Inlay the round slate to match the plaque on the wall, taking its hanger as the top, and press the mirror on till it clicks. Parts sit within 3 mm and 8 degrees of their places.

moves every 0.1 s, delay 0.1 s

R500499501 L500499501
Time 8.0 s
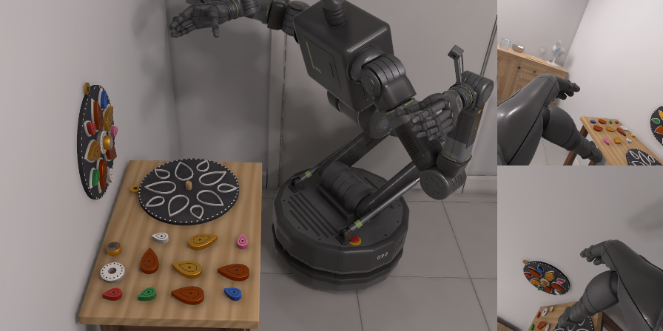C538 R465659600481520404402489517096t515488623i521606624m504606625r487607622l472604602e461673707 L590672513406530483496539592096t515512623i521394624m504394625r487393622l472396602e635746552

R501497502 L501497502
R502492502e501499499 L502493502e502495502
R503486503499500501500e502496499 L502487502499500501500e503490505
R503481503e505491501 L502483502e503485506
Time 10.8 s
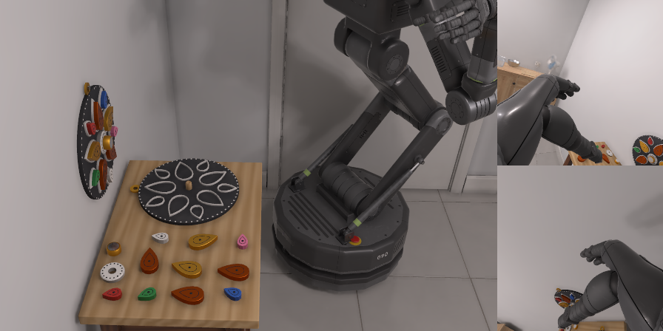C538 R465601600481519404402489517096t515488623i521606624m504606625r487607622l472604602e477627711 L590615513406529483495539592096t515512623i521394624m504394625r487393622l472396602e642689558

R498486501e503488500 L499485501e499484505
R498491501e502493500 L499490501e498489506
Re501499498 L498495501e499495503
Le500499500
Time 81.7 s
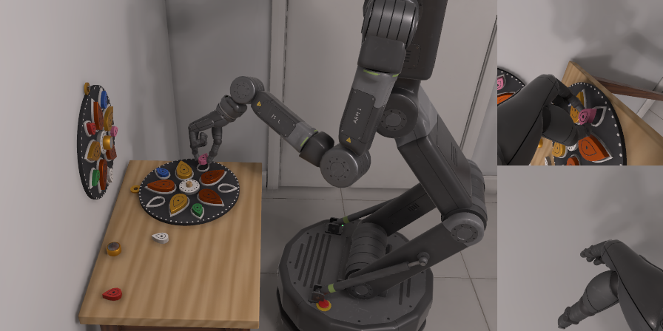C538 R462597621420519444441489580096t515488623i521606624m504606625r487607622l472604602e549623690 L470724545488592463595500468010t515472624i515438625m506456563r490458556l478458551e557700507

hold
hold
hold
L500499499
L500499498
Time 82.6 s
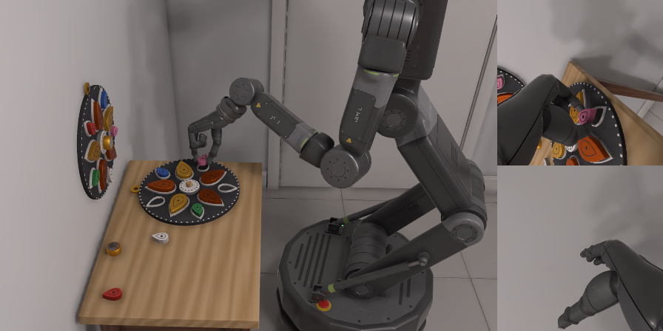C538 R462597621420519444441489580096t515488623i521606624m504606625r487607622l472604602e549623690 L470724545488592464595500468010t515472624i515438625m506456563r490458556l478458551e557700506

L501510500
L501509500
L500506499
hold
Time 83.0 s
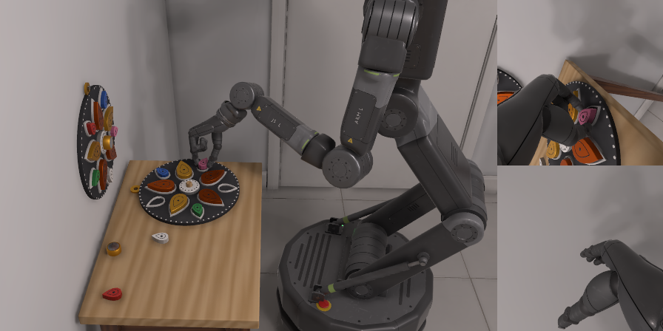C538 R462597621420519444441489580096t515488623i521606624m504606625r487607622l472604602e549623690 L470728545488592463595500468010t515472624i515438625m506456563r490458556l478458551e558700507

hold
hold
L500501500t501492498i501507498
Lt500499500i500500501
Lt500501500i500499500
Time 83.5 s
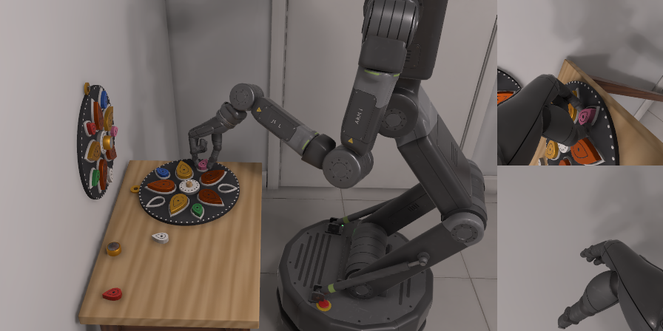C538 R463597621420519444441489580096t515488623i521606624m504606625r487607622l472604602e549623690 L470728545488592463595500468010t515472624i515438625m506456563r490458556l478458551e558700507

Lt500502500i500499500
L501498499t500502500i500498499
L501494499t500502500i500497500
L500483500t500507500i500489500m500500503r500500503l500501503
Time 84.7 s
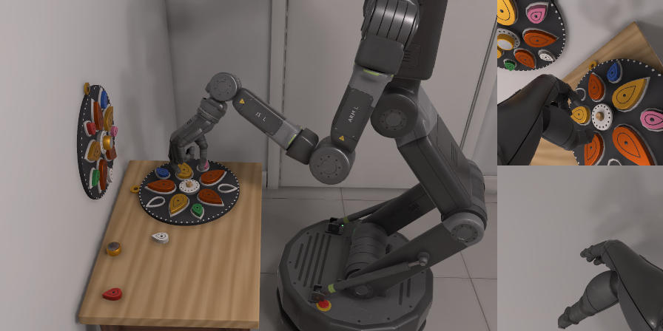C538 R462597621420519444441489580096t515488623i521606624m504606625r487607622l472604602e549623690 L463715520508597477594500533026t515482624i515425626m506457574r490460564l478461558e549698509

L484501438507453507500r500500501
L484505438505453508500
L485509441504455508500
L488515452503463508500
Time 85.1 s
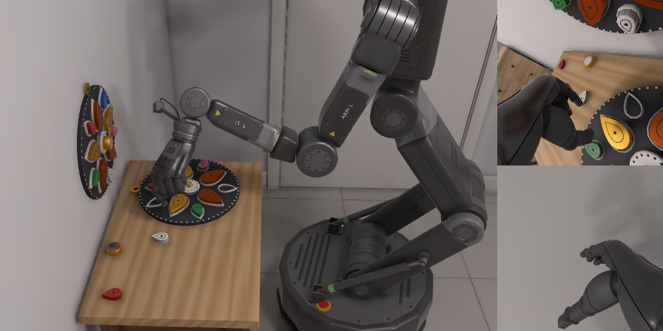C538 R462597621420519444441489580096t515488623i521606624m504606625r487607622l472604602e549623690 L456716494508600496550500586026t515482624i515425626m506456574r490460566l478461559e539695513

L492519466501474506500
L497513482499486503500
hold
L500499500499500501500
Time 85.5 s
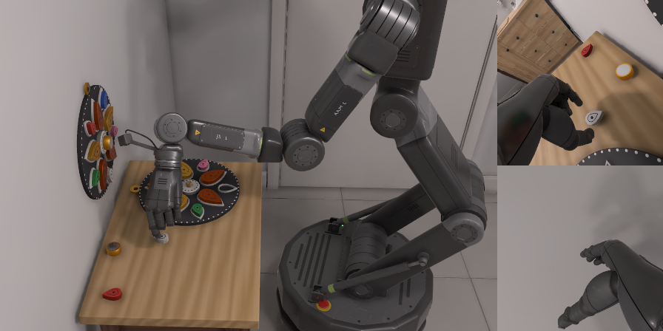C538 R462597621420520444441489580096t515488623i521606624m504606625r487607622l472604602e549623690 L452723479501600501511499599026t515482624i515425626m506456574r490460566l478461559e531691514

hold
hold
hold
hold
L501508500t500495500i500505500
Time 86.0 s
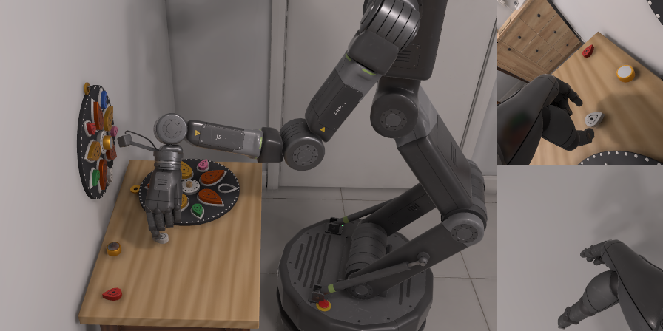C538 R462597621420519444441489580096t515488623i521606624m504606625r487607622l472604602e549623690 L451723479500600500511500599026t515482624i515425626m506456574r490460566l478461559e531691514

L501516499
L501516500t500495500i500506500
L501511500t500495500i500506500
L501506500t500496500i500506500
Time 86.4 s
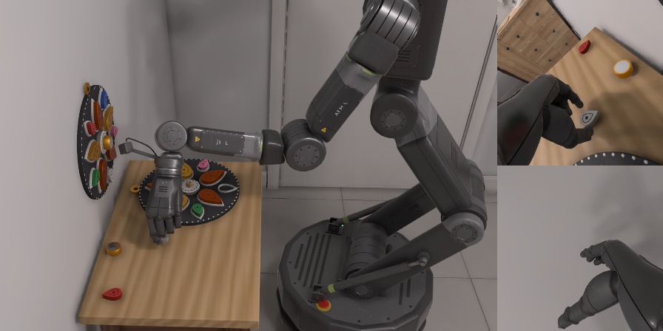C538 R462597621420519444441489580096t515488623i521606624m504606625r487607622l472604602e549623690 L451729479500600500511500599019t515477625i515429626m506456574r490460566l478461559e532691514

L501502500t500495500i500506500
Lt500495500i500506500
Lt500495500i500506500
Lt500497499i500504499
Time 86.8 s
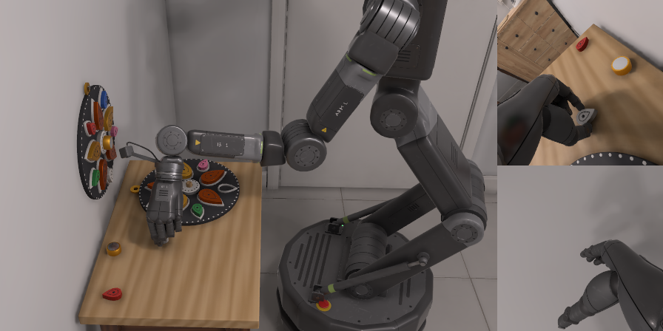C538 R462597621420519444441489580096t515488623i521606624m504606625r487607622l472604602e549623690 L451731479500600500511500599012t515473625i515436626m507456574r490460566l478461559e533692514

Lt501492498i502509497m500500498r500500499l501500499
L501496500t501486496i502514495m500500497r500500497l501500497
L501491500t501485495i502514495
L501482500t501484495i502515495m500500497r500500497
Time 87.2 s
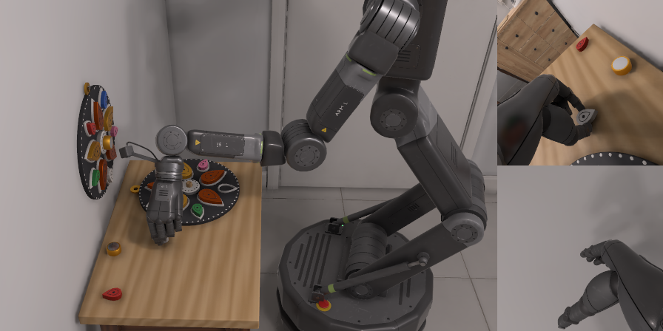C538 R462597621420519444441489580096t515488623i521606624m504606625r487607622l472604602e549623690 L451730479500600500511500599010t515472625i516438625m507456573r490460565l479461558e532692514

L502476501500502500500m500500497r500500497l501499498
L506473506500512500500m500500497l501499498e509504492
L510475512500523500500m500500497r500500497l500500498e521510487
L515482518500536500500m500500497l500500498e534514483
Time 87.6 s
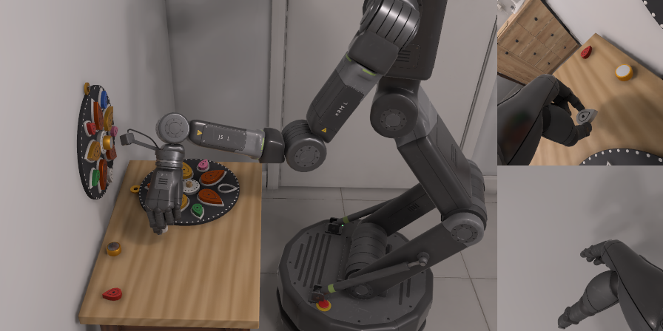C538 R462597621420519444441489580096t515488623i521606624m504606625r487607622l472604602e549623690 L452722480500600500519500598009t515472624i515438625m507456569r490460561l479460555e534692513

L519491523500545500500m500500497r500499497l500500498e543514478
L521495525500549500500e545510471
L520496525501550500500m500500497r500499498l500499498
L520497525501550500500
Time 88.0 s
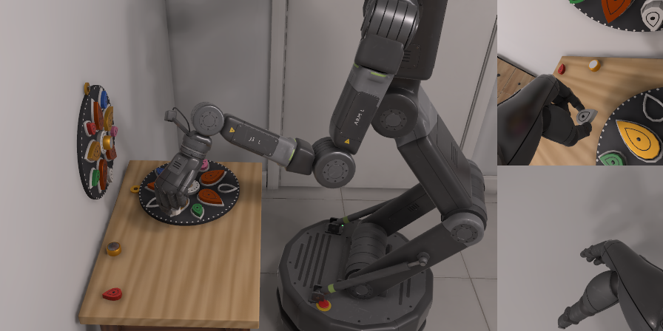C538 R462596621420519444441489580096t515488623i521606624m504606625r487607622l472604602e549623690 L459717489500600499573500568010t515472624i515438625m507456566r490459558l479460553e551697503

L520497525501551500500
L520498525501551500500t502485496m500499498r499499499l500499499
L520499525501550500500
L520500525501550500500
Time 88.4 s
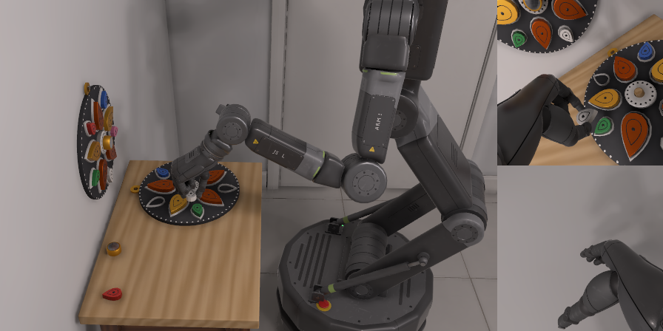C538 R462596621420519444441489580096t515488623i521606624m504606625r487607622l472604602e549623690 L468716500500600499600500500010t515472624i515438625m507456563r490459557l478459551e563694487

L520501524501549500500
L520502525501550500500e492480473
L519504525501550500500e484483481
L518510524501549500500e478487490
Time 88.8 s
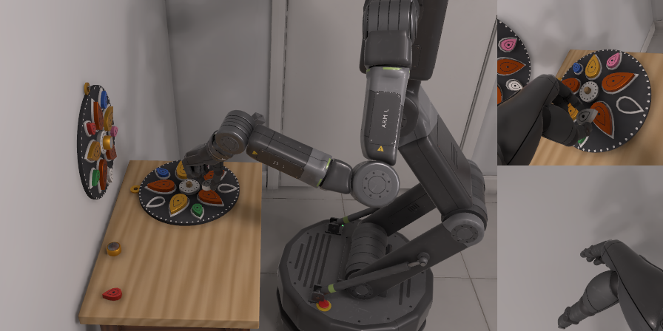C538 R463596621420519444441489580096t515488623i521606624m504606625r487607622l472604602e549623690 L477716511500600499572499431010t515472624i515438625m507455562r490458556l478458551e564686472

L518517523501548499500e475492497
L515517519501540499500e477496502
L510512514501528500500
L506506508500515500500
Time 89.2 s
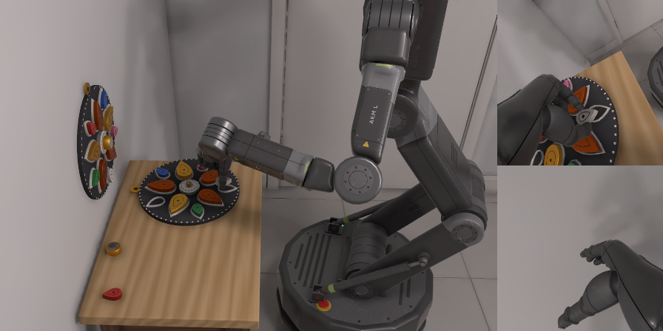C538 R462597621420520444441489580096t515488623i521606624m504606625r487607622l472604602e549623690 L484723521500600500512500401010t515472624i515438625m507455562r490458556l478458551e555682470

hold
hold
hold
L500504500
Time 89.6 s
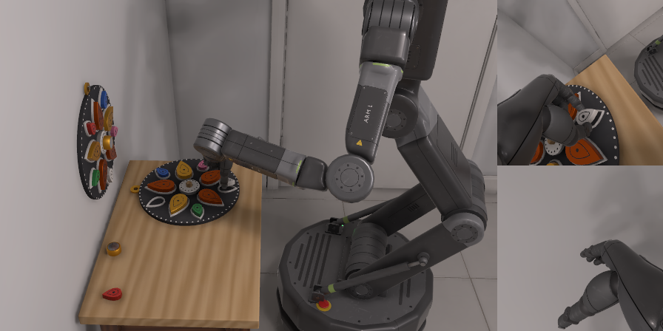C538 R462596621420519444441489580096t515488623i521606624m504606625r487607622l472604602e549623690 L486724523500600500498500400010t515472624i515438625m507455562r490458556l478458551e553682470

L500509501500501500500
L500510501
L500507501
hold
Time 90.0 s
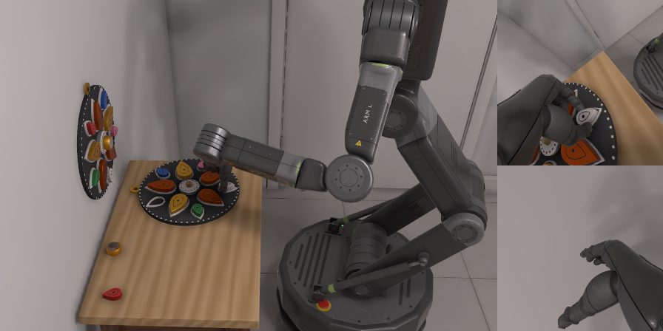C538 R462597621420519444441489580096t515488623i521606624m504606625r487607622l472604602e549623690 L486728523500600500498500400010t515472624i515438625m507455562r490458556l478458551e553682471

L501501500
hold
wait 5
Lt500492498i501507498
L501502500t499500500i500501500
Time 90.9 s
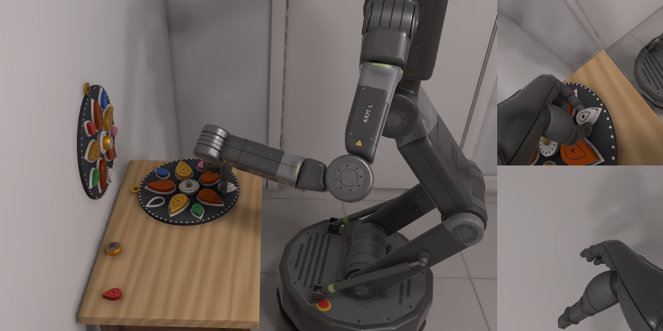C538 R463597621420519444441489580096t515488623i521606624m504606625r487607622l472604602e549623690 L485728523500600500498500400010t515472624i515438625m507455562r490458556l478458551e553683471

Lt500501500i500499500
L501501500t500502500i500498500
L501499500i500498500
L501494500t501502500i500497500
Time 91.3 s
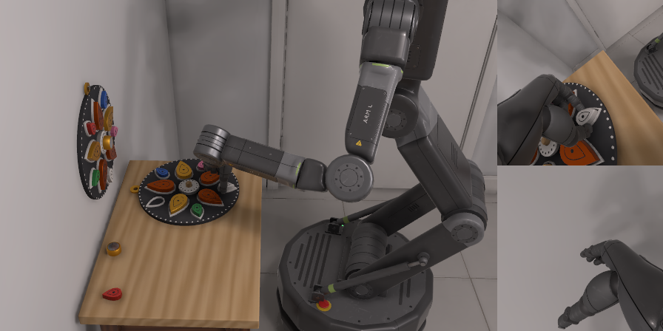C538 R463597621420519444441489580096t515488623i521606624m504606625r487607622l472604602e549623690 L485728523500600500498500400013t515474624i515437625m507455562r490458556l478458551e553683472

L501484500t500507500i500490500m500501504r500500503l500501503
L500475498500498500500t500507500i500490500m500501506r500501504
L494475490500488498500m499500507r501503505l501502506
L487480480501477496500t500502500m499500506r500501506l500501503
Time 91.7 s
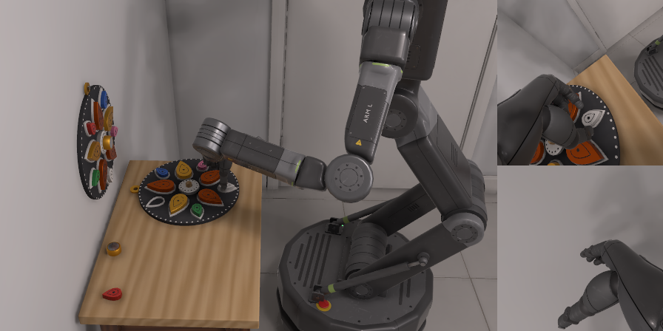C538 R462597621420519444441489580096t515488623i521606624m504606625r487607622l472604602e549623690 L485722522500600500499500400022t515479624i515428625m507456566r490458559l478459553e552681470

L480486469502465495500m500500506l500500503e512499495
L475490461502456495500m500501504r500499503l500500502e515502497
L474493457503451494500r500500502e515504499
L473494456504451494500m500500501r500500502e512505502
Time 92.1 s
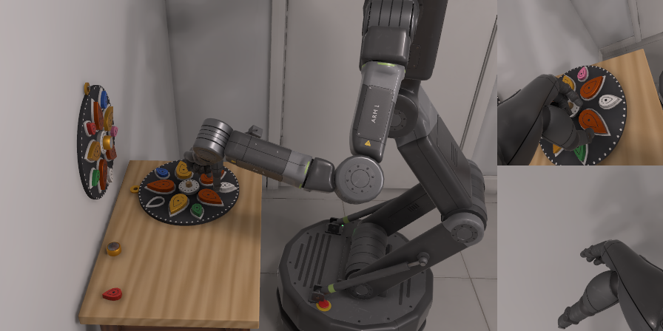C538 R462596621420519444441489580096t515488623i521606624m504606625r487607622l472604602e549623690 L477716510506600504546501411026t515481624i515425625m506456573r490460564l478460557e556680467

L473494456505451496500l501500501e509506505
L474495457505451497500e506508509
L475497457505451498500e502511513
L474497457506451499500l500501501
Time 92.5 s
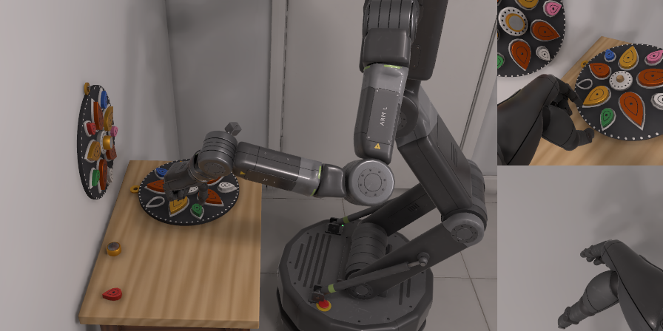C538 R462596621420519444441489580096t515488623i521606624m504606625r487607622l472604602e549623690 L466714491506598517594500466026t515481624i515425625m506456574r490460566l479460559e560683469

L475499458506451501500
L474500457506450502500
L475502458505451503500
L475503459504451504500
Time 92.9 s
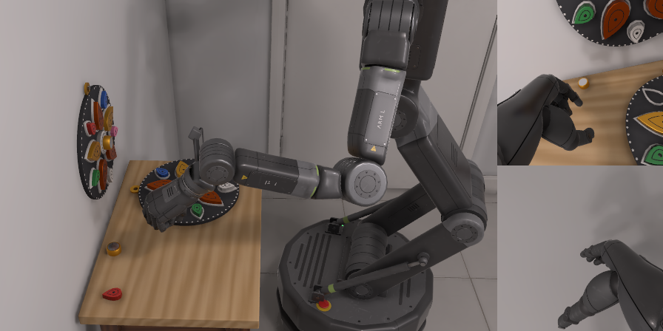C538 R462596621420520444441489580096t515488623i521606624m504606625r487607622l472604602e549623690 L454714472489596527592500539026t515481624i515425625m506456574r490460566l478461559e557688477

L475504459504450505500
L475505460503450506500
L475509460502450506500
L475511463500453506500
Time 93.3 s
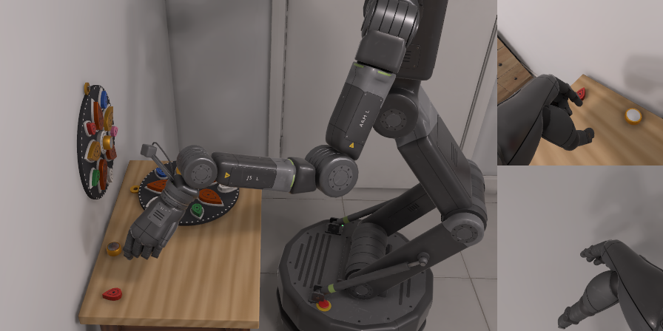C538 R462597621420520444441489580096t515488623i521606624m504606625r487607622l472604602e549623690 L442716453466592517542499591026t515481624i515425625m506456574r490460566l478461560e543690491

L479514471499461505500
L485516480498472504500
L493509490498485502500
L498501498
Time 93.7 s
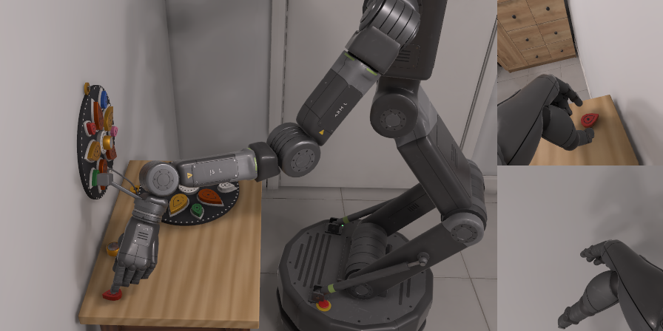C538 R462597621420520444441489580096t515488623i521606624m504606625r487607622l472604602e549623690 L433723438456589494486499599026t515481624i515425625m506456574r490460566l478461560e524682498

hold
hold
hold
hold
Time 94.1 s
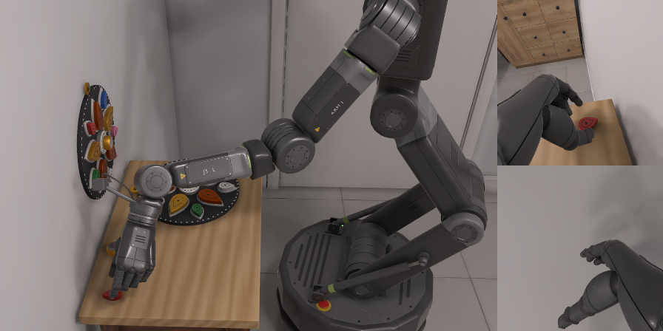C538 R462596621420519444441489580096t515488623i521606624m504606625r487607622l472604602e549623690 L433723438455589491481500598026t515481624i515425625m506456574r490460566l478461560e522681499

hold
L501497502
hold
hold
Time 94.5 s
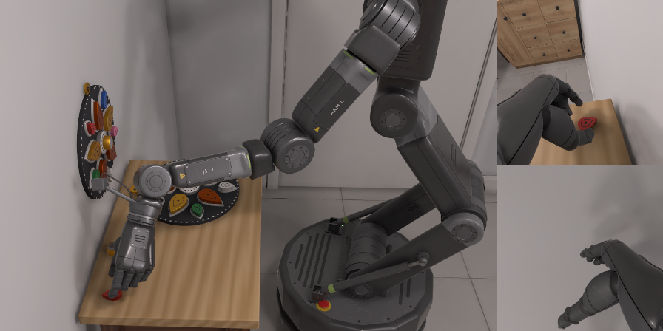C538 R462597621420520444441489580096t515488623i521606624m504606625r487607622l472604602e549623690 L432723438455589491482500598026t515481624i515425625m506456574r490460566l478461560e522681499

hold
L502508501500499500500t500495500i500505500
L502516501500498500500
L501516501t500495500i500505500
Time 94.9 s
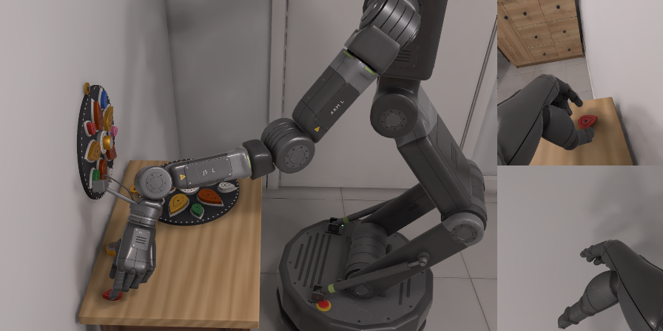C538 R462597621420520444441489580096t515488623i521606624m504606625r487607622l472604602e549623690 L433726438456589491481500598022t515479624i515427625m506456574r490460566l478461560e522681499

L501510500t500496500i500505500
L501505500t500496500i500505500
Lt500496500i500505500
L501499501t500496500i500505500
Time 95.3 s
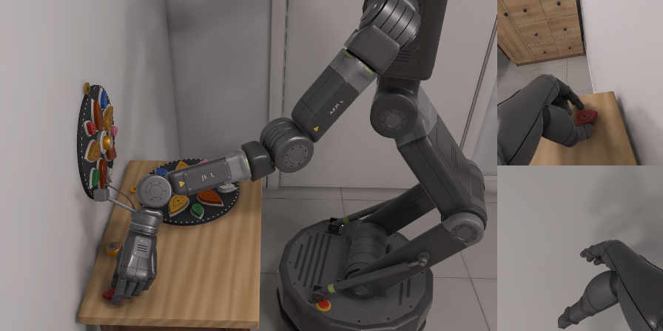C538 R462597621420520444441489580096t515488623i521606624m504606625r487607622l472604602e549623690 L433731438456589491480500598014t515474624i515433626m506456574r490460566l478461560e522680499

Lt500496500i500505500
Lt500499500i500502500
Lt500495498i500506498m500500499r500500499
L501495500t501489497i502511496m500500497r500500497l501500497
L501491501t501485496i502514495
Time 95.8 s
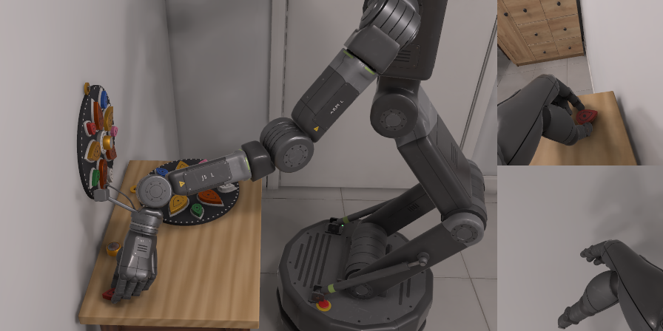C538 R462597621420520444441489580096t515488623i521606624m504606625r487607622l472604602e549623690 L433731438456589491480500598011t515472625i515436626m506456574r490460566l478461560e522680499

L501482501m500500497r500500497
L502475504m500500497r500500497l501499497
L504472516500498500500m500500497
L506473532500495500500m500500497r500500497
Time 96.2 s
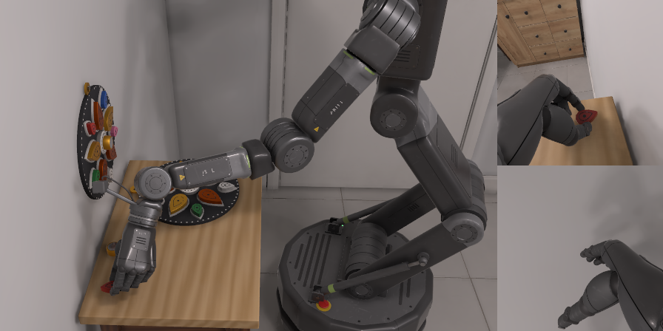C538 R462597621420520444441489580096t515488623i521606624m504606625r487607622l472604602e549623690 L433724439456589491480500598010t515471624i515438625m507456570r490460562l479461556e522681499

L509479548500492500500m500500497r500500497l500500498
L511487560500490500500e505512535
L512493565500489500500m500500497r500499497l500500498e507510528
L512495566500489500500e506507519
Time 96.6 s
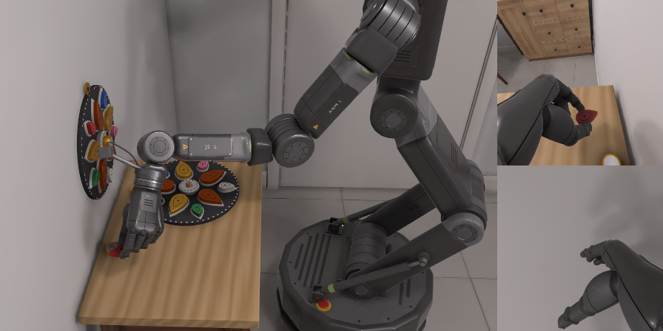C538 R462597621420520444441489580096t515488623i521606624m504606625r487607622l472604602e549623690 L436716458457589486470500595010t515471624i515437625m507456567r490460559l479460553e524686512

L512499565500489500500m500500497l500499499e504503523
L512503565500489500500e501501533
L512507566500489500500m500499498r500499499l500499499
L511512565500489500500
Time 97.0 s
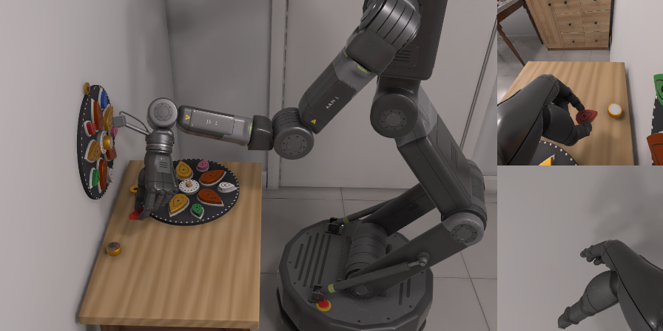C538 R462596621420519444441489580096t515488623i521606624m504606625r487607622l472604602e549623690 L441715486459589479454500589010t515471624i515437625m507456563r490459557l478459552e526688523

L509517552500492500500e499495528
L507521537500494500500r499499499e499496512
L504514517e498498502
hold
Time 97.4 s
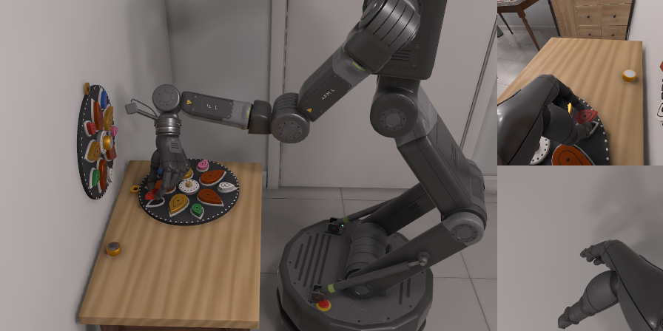C538 R462597621420519444441489580096t515488623i521606624m504606625r487607622l472604602e549623690 L445723509462589473443501582010t515471624i515437625m507455562r490458556l478459551e526686535

L501500499
hold
L501499500
hold
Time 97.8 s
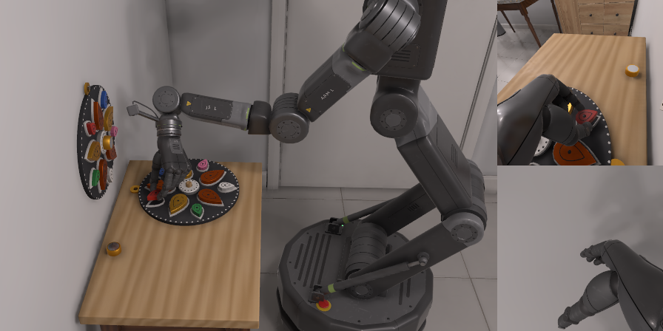C538 R462597621420519444441489580096t515488623i521606624m504606625r487607622l472604602e549623690 L445724510463589473442500582010t515471624i515437625m507455562r490458556l478459551e526686535

hold
L501499499
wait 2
L501504500
L501509500
L501509500
